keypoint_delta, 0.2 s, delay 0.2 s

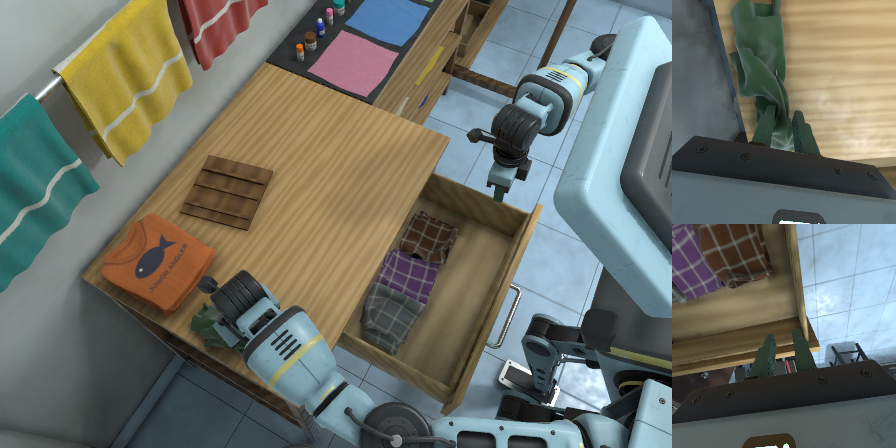R 357 966 607, 12 99 -7, 48 1 88, 24. L -178 952 289, -7 99 8, 73 0 68, 25. Base. Camera 1811, -1 88 48, 100 2 0

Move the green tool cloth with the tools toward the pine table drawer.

R500500500 L534493522505499494502499511
